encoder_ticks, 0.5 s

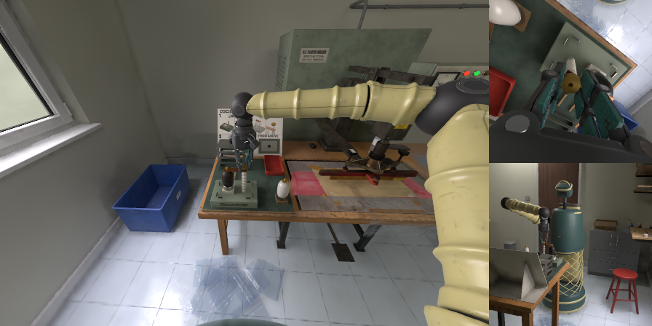R joints 118 25 75 103 -66 -83 -124, 677 34 192, 0 0 -100, -30 95 0, 25. Torso joints 454. Head 3 34. Camera 139 4 571, 82 4 -57, 5 -100 0
3390,2336,2901,3220,1296,1107,632,25,454,2082,2440

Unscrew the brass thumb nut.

3400,2332,2889,3219,1305,1115,759,35,453,2082,2440
